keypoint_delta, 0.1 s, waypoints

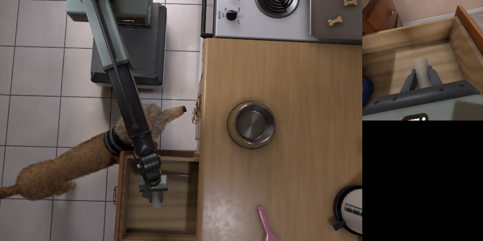R -100 1137 -222, 3 76 -65, -100 0 -4, 34. Camera 1925, 1 100 10, 100 -1 0

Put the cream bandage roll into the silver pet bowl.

R500472499496500501505501502
